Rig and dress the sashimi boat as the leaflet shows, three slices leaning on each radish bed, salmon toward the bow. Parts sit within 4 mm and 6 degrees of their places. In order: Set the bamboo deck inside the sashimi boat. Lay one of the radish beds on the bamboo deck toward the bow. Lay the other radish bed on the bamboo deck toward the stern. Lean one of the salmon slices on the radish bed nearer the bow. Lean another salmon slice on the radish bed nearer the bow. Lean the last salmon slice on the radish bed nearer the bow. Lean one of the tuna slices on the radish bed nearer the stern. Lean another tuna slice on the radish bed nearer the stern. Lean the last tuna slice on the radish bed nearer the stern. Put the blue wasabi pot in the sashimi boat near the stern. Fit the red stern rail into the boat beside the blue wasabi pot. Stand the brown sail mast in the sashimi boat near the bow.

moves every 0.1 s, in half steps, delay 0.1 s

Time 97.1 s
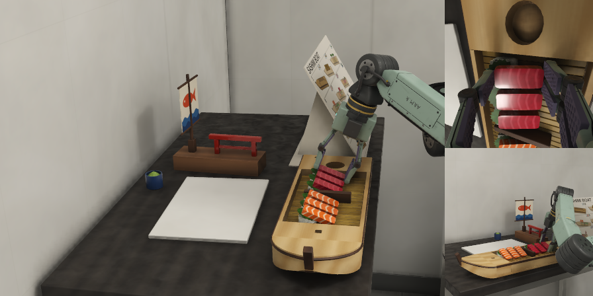C520 R557643607465593509590537477061e630623536

R500500500500500500500
hold
R500498500
R506488500
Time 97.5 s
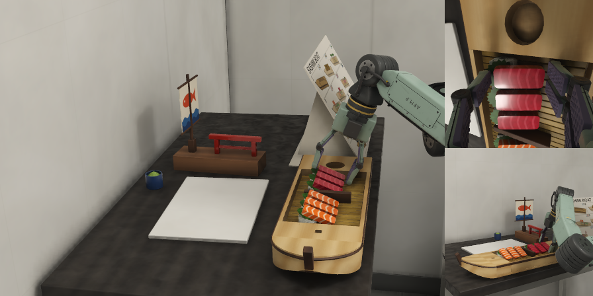C520 R557643607464593509590537478071e630622536

R510474497
R512466497
R508462497500502500500
R486462503498508498500
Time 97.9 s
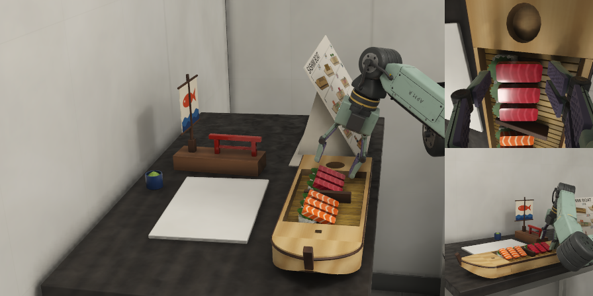C520 R559638606464593509590537478071e631620537

R457464511496514494487
R423472519493520492500
R400482527493526492500e393456524
R388488530491530493500e386462532
